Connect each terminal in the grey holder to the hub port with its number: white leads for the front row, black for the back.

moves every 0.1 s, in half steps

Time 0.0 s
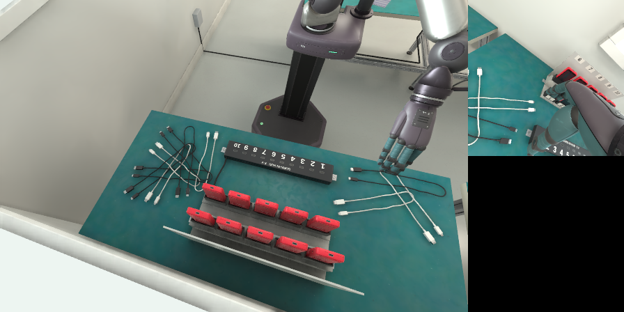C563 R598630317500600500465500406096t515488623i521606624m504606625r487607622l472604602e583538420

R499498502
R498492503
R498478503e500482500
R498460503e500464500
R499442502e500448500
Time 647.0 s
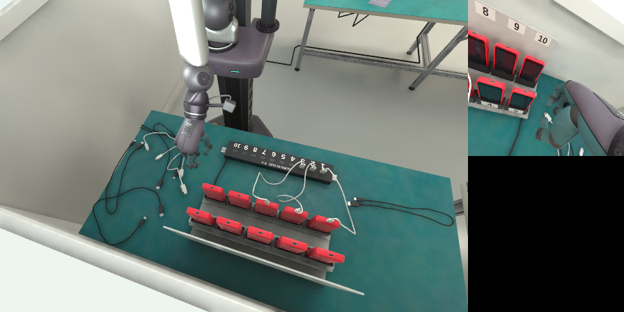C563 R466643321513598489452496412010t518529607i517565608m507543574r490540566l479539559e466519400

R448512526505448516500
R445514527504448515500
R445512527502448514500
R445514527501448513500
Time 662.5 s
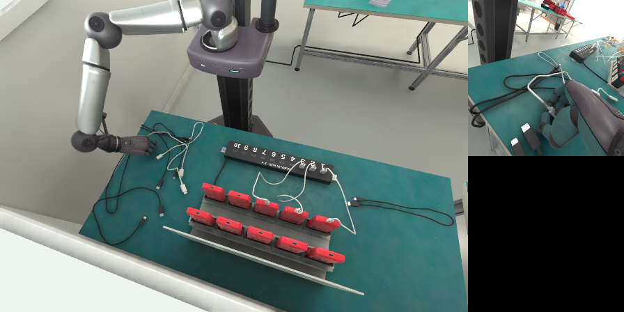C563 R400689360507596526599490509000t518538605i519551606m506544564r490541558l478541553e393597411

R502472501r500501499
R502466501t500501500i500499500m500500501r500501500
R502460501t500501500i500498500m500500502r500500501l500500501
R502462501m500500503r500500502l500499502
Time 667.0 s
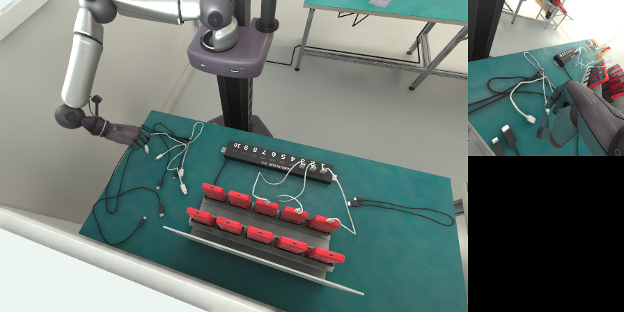C563 R399674355509600498600491505006t517531606i518561608m507544574r490540566l479539560e391586426

R497542538500486500500t500502500i500495500e496526509
R499544532500490500500t500503500i500495500e496528509
R498546526t500504500i500495500e496532509
R500534517i501495500
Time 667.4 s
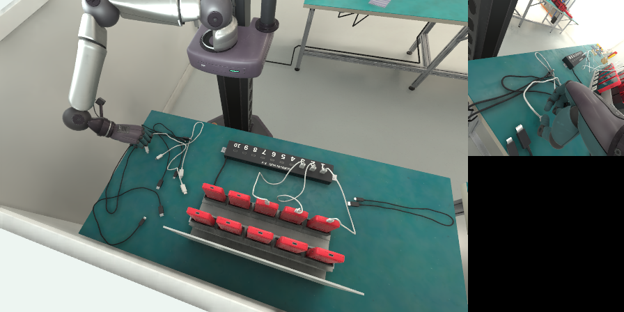C563 R399681360509600499599491510000t517534606i519556608m507544574r490540566l479539560e390590427

R500522510t501503500i501495500
R501514506t500503500
R502514504t500503500
R502518501t500503500
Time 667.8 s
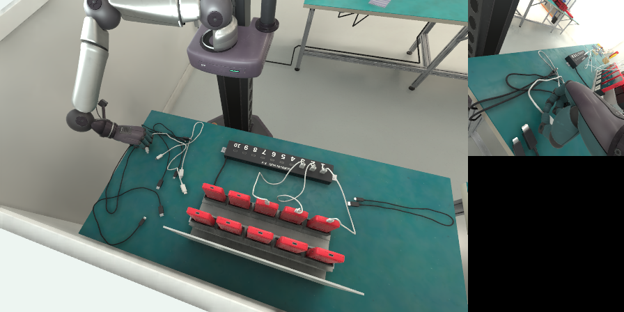C563 R398684361509600499599491510000t517538606i519552608m507544574r490540566l479539560e390592428

R502520501t500504500i500496499
R503520500t500505500
R502520501
R502520501t500502498i500498498
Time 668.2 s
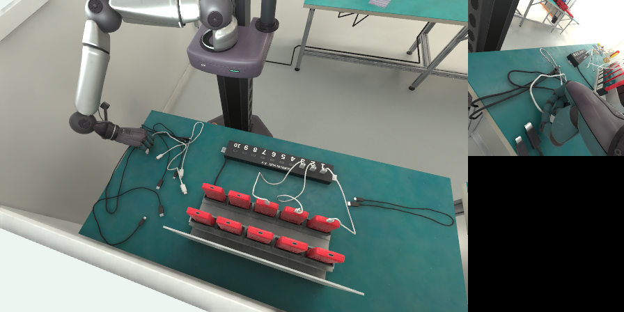C563 R398687360509600499599491510000t517539608i519551609m507544574r490540566l479539560e390594427

R502518501t501504497i501495497m500500498r500500498l500500498
Rt501505496i501494496m500500497r500500497l501500497
R503508500m500500497r500500497
Rm500500497r500500497l501501497
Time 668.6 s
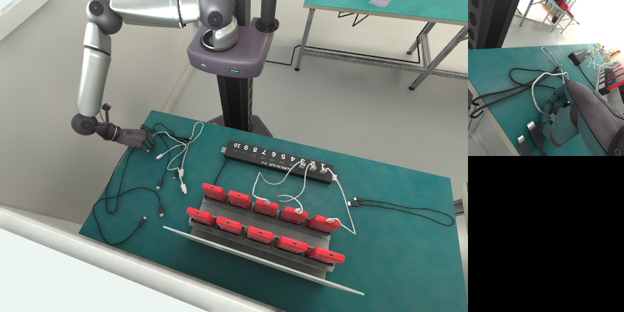C563 R398689361509600499599491510000t517539607i519551608m507544571r490540563l479539557e390595426

Rm500500497r500500497
R502502501m500500497r500500497l500500498
Rm500500497r500500497l500500498
Rm500500497
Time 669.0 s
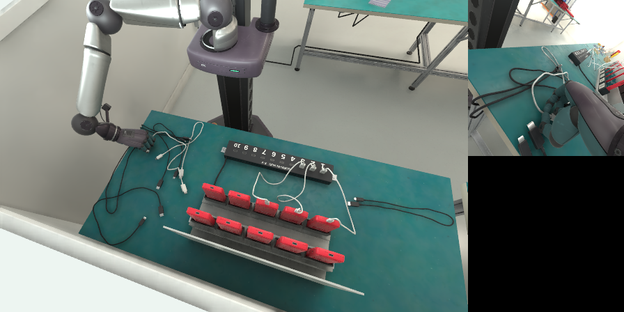C563 R398689361509600499599491510000t517538607i519551608m507544568r490540560l479540554e390595426

Rm500500497r500501498l500501498
Rm500500497
Rr500501499l500501499
Rr500501499
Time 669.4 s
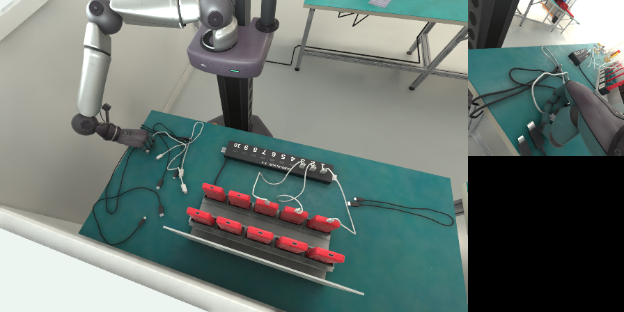C563 R398689361509600499599491510000t517538607i519551608m507544564r490541558l478541552e390595426

hold
R502500501r500501499
R502488501
R503474500i501495497
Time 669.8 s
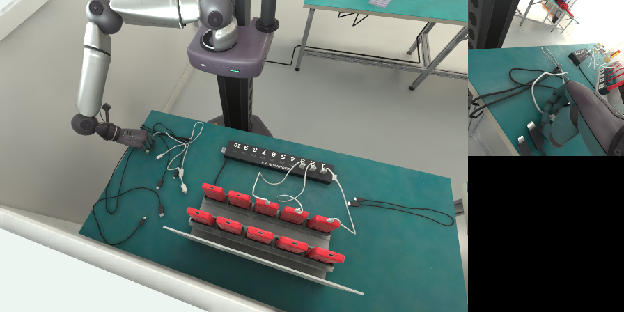C563 R398688361509600499599491510000t517538607i519551608m507544564r490542557l478541552e390595426

R503458492t500502498i500500498m499500502r500500502l500500501
R505446484t500496500i499508499m499500505l500500503
R509444472t500491501i498513500m500499509r500500505l501497505
R510446460t500490502r500499504l501498506
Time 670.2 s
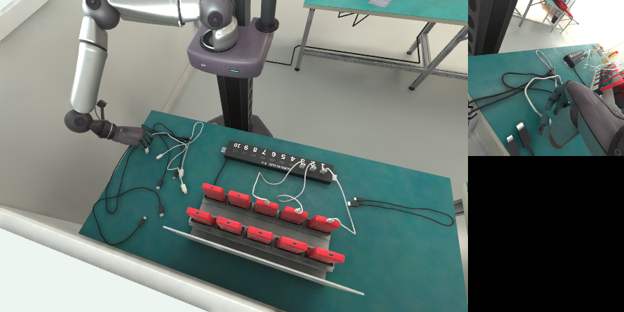C563 R399681358509600499599491510004t517533607i518561608m506543571r490542561l479539556e390591426

R513450452t500494501m500500505
R511456451t500498499i500502500r500500502l500500502
R509468464r500500502
hold
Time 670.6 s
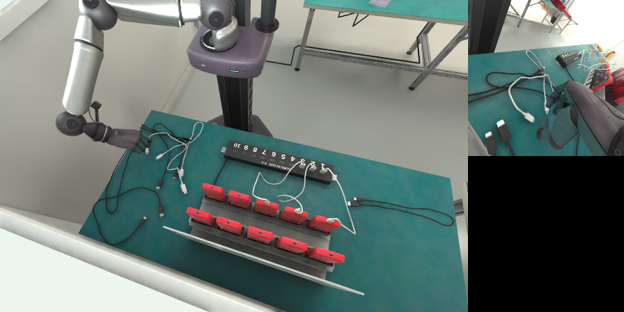C563 R400675351509600499599491510009t517529606i518564608m506543574r490541564l479539559e391588421

Rr500500502
R502496497r500499501
hold
Rr500499501
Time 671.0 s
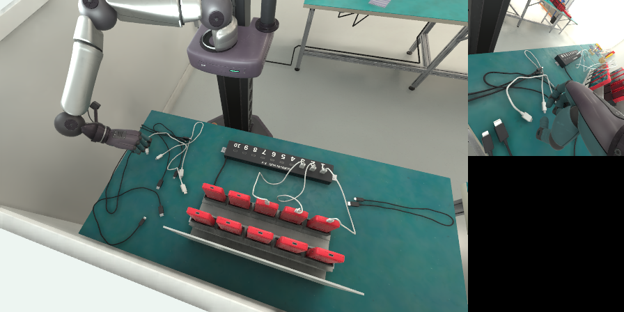C563 R400674350509600499599491510009t517529606i518564608m506543574r490540566l479539559e391588420

hold
R502502504
R501524513500496500500
R500548520500492500500e497530500
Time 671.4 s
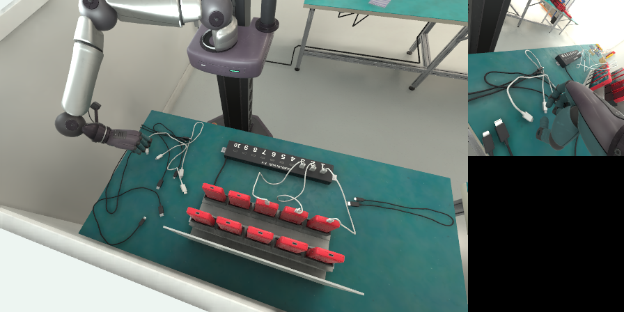C563 R400676351509600499599491511009t517529606i518564608m506543574r491540566l479539559e391588420

R499568524500490500500e497542498
R501574523500492500500e497548498
R501566516
R502554511
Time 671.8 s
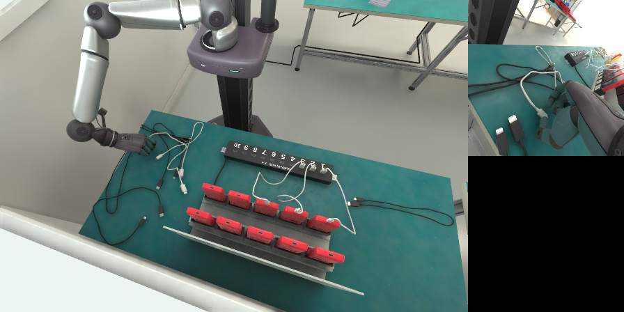C563 R400687354509600499598491515009t517529606i518564608m506543574r491540566l479539559e391595420

R502534504
hold
R502508501
Rt500504501i500495500
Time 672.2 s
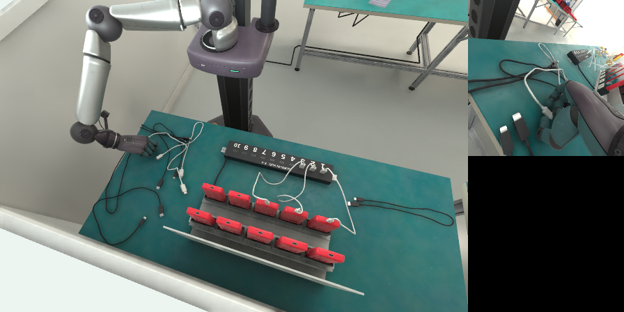C563 R400689354509600499598491515008t517530605i518564608m506543574r491540566l479539559e391597419

R503506502
Ri500495500
Ri500495500
Rt500503501i500495500
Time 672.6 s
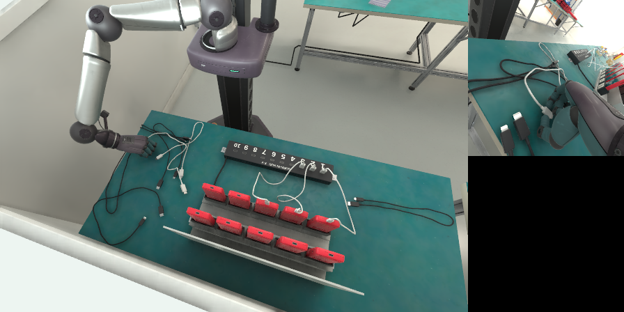C563 R399689354509600499599492515003t517533605i518559608m506543574r491540566l479539559e391597419

Ri501495500
Rt501500500i500499499r500500499
Rt501502499i501497498m500500497r500500498l500501498
Rr500500497l501500497
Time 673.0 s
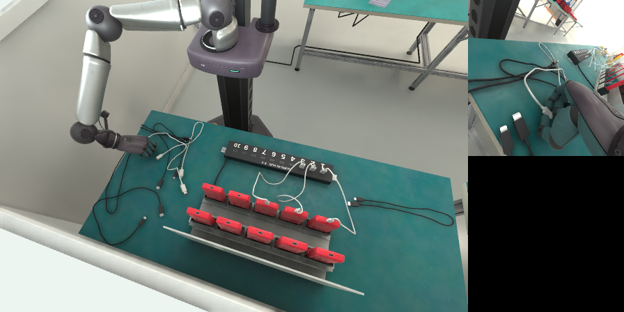C563 R400689354509600499599491515002t518534605i519558607m506544573r491540565l479539558e391597419

Rt501503500i501496499m500500497r500500497l501500497
Rt500502500m500500497r500500497l501500497
hold
Rm500500497r500500497l500501498
hold
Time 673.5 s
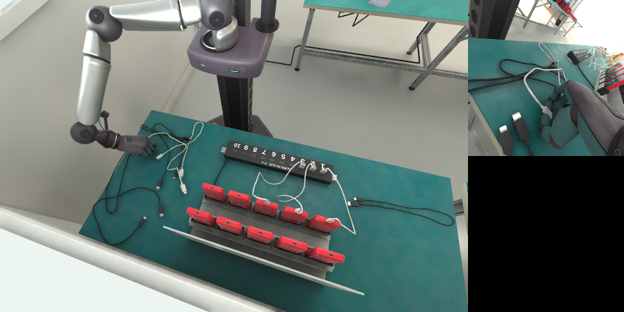C563 R400689354509600499598491515001t518535605i519558608m506544568r491540560l479540554e391597419

Rm500500497r499501498l500501498
R503504502
R503494502
R505484504m500501498r500501498l500501499
R504474505
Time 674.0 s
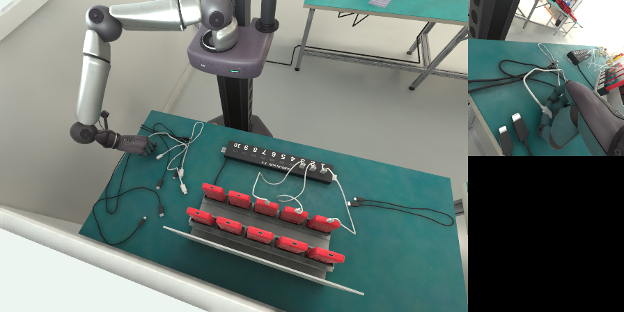C563 R400689354509600500598491515001t518534605i519558608m506544565r490541558l479541552e391597419

R502466504
R500460503
R502458501
R503466500
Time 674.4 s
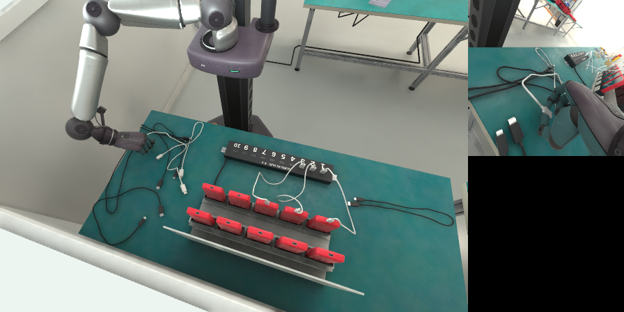C563 R400683354509600499598491515002t518534605i519558608m506545564r490541558l478541552e391593421

hold
hold
hold
hold
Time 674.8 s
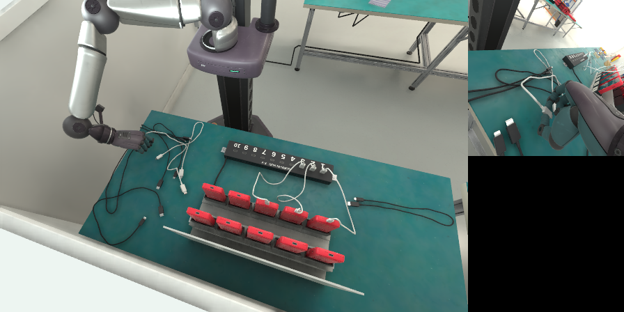C563 R400681354509600499598491515002t518534605i519558608m506545564r490541558l478541552e391591421

hold
R510472510504490501500t500503499i500495497r500501500
R520446517509480502500t501506497i501492495
R527430517514468505500t501508496i502490494r500501499e510450480
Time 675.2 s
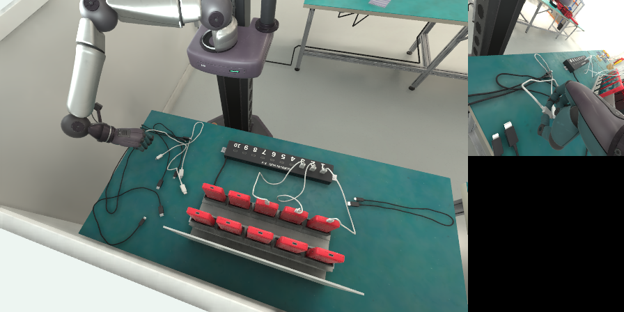C563 R401677356509600502598491520001t518535605i518557608m506545564r490542558l478541552e391589421

R533430512517460507500t501509496i502489494m500500499l500500499
R536438504520456510500i502490495
R540442500522452511500r499501499
R544446495522452511500
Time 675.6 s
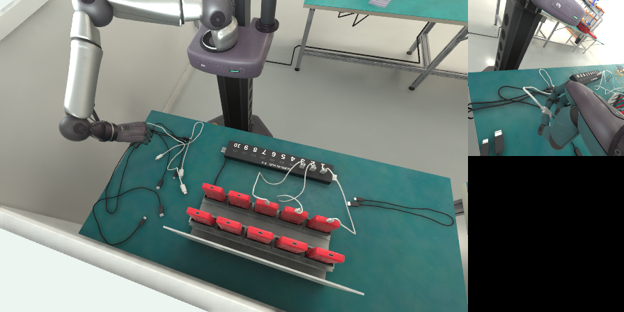C563 R406668357502599513591493541001t517535605i520557608m506545563r490543556l478541551e394582414

R548448493521450513500
R550450490521450513500
R554450488521450515500
R556452484520450517500
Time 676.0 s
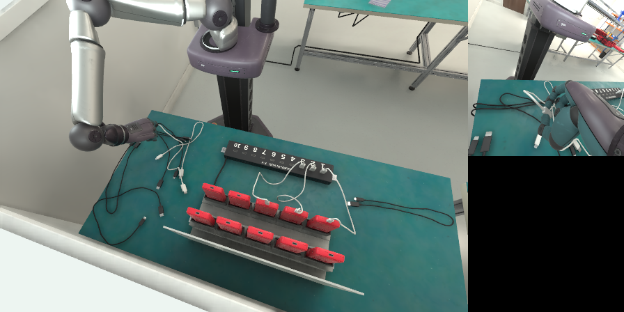C563 R413660355491597523578493562001t517535605i520557608m506545563r489543556l478541551e398575404

R557454483517450517500
R559456481516450519500e560448422
R563458479515452521500e572440419
R564460477512452521500e583434417
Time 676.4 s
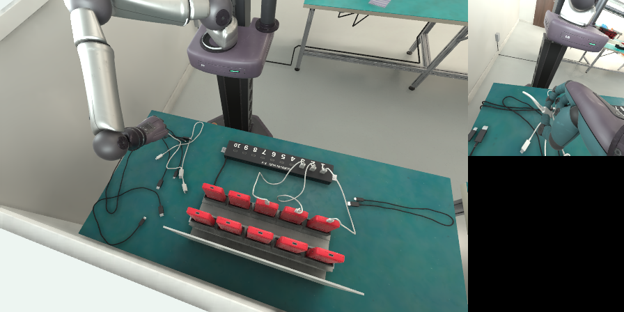C563 R421653352475593526560494580001t517535605i520557608m506545563r489543556l478541551e406568392

R565462476512452521500e592436419
R565462476512450521500e597440425
R566464474509450522500e595450431
R567466473508450523500e601452437
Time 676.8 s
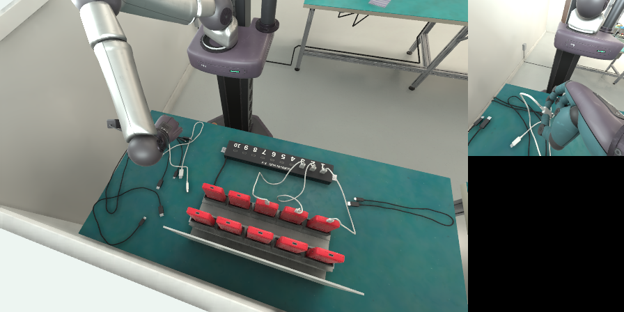C563 R430648348458588523538494592001t517535605i520557608m506545563r489543556l478541551e420558381

R567468473505450524500e601456443
R566470471505450524500e611456447
R566470471502450524500e606462454
R567472470502452524500e597472460
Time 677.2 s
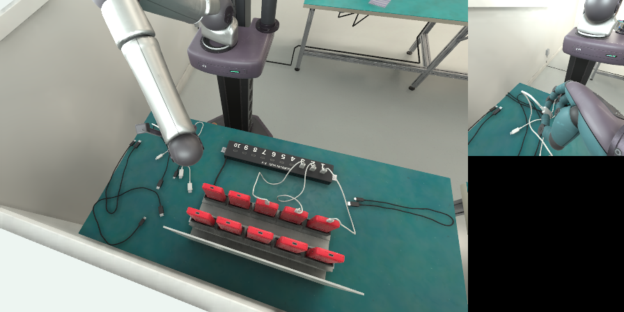C563 R440643343443581512513495599001t517535605i520557608m506545563r489543556l478541551e436552372

R567472470499452524500e598474465
R567476470498452523500e601476470
R565476469497450525500e601476475
R565478469495450524500e606476481
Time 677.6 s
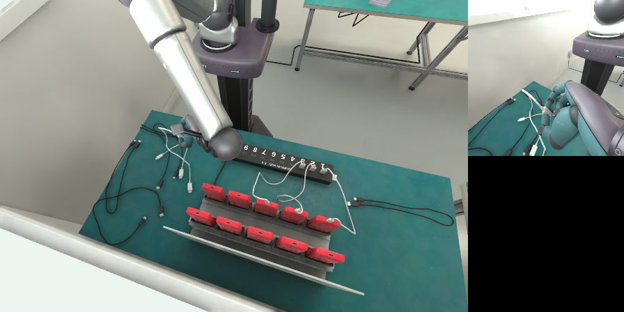C563 R449639337432573495488496599001t517535605i520557608m506545563r489543556l478541551e451548367

R564480467495450524500t503509496m500501499e601480485
R564482467493450522500
R564484467491450523500
R562484466489450522500
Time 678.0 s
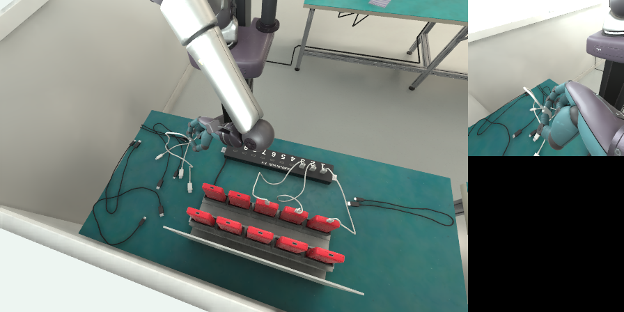C563 R459636331428564474463496593001t519535605i520557608m506546563r489543556l478541551e465545365

R560486465487450521500e574494497
R559488464486450519500e580492502
R559490464486450519500e576494504
R557492463484450518500e568498503
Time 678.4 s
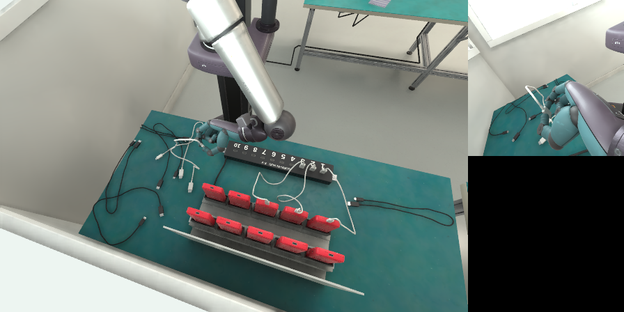C563 R468634324431554452441497581001t519535605i520557608m506546563r489543556l478541551e476544365

R556494464483450517500
R553498462481450516500
R552500464481450516500
R550502462479452515500
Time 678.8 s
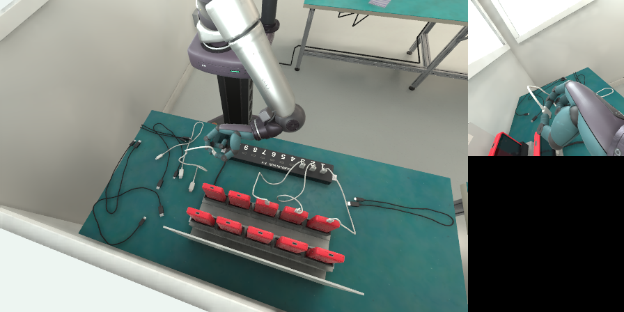C563 R476634317442543431422498563001t519535605i520557608m506546563r489543556l478541551e485544365

R550504460479452512500
R555510449481458509500
R562518436485466507500
R568536418490478503500e540564465
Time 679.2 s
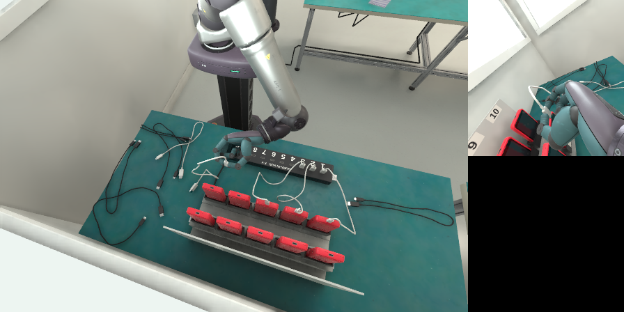C563 R486635308457533416411499545001t519535605i520556608m506546563r489543556l478541551e491547364

R566554407
R548564414
R527562433499498502500
R512546459
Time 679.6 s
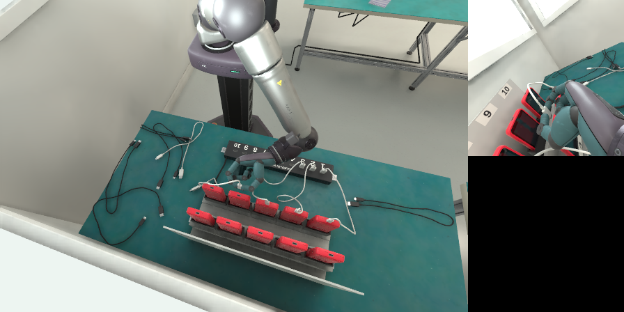C563 R493644295459532414410499543001t519535605i520556608m506546563r489543556l478541551e497559358

hold
R499510494
hold
hold
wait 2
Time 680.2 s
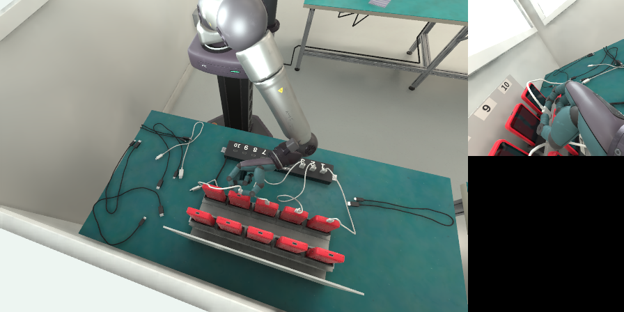C563 R493647294459532414409498542001t519535605i520556608m506546563r489543556l478541551e498563356

hold
R496498502
R495498504
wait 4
R497510500503502492500
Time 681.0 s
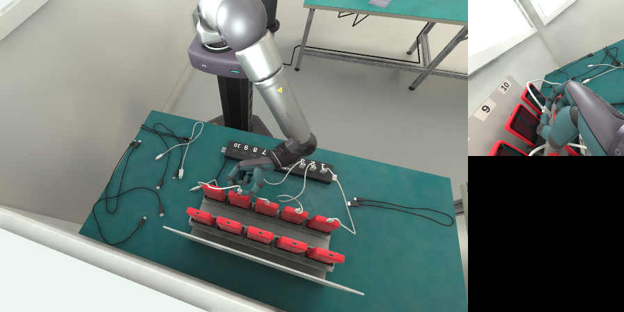C563 R493647294459532414409498542001t519535605i520556608m506546563r489543556l478541551e498563356

R497520500504504488500
R496520499504504488500
R497512500502502491500
hold
